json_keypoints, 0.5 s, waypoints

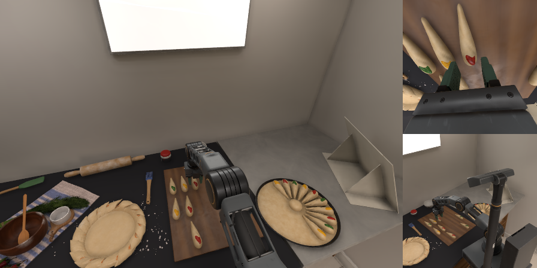R 661 133 63, 0 0 -100, 9 -100 0, 44. Base. Camera 29 159 739, 84 -8 -54, -9 -100 0
{"arm": {"points": [661.4, 132.7, 182.9, 658.3, 164.9, 63.0, 664.1, 100.9, 62.9]}, "base": [0.0, 0.0, 0.000]}

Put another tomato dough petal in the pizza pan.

{"arm": {"points": [662.0, 133.0, 144.8, 658.0, 165.3, 24.9, 663.2, 101.3, 24.7]}, "base": [0.1, 0.0, 0.000]}
